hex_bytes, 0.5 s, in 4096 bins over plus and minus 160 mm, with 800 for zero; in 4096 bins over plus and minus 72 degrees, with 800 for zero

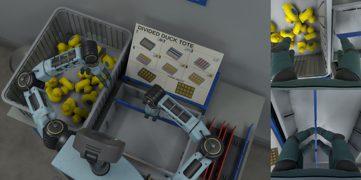R 62 1545 579, 0 100 0, -40 0 -92, 0, tips 19 -7 130, 19 6 131, -19 7 131, -19 -7 131. L -199 1444 727, 0 100 0, 85 0 -53, 112, tips 19 66 131, 19 -66 131, -19 -66 131, -19 66 131. Base. Camera 1699, -1 91 41, 100 1 0

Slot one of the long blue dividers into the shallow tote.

80E7FD89B8057CF80DFFF800800800800800800800800800800800800800800800800800800000800800800800800800800800800800800800800800800
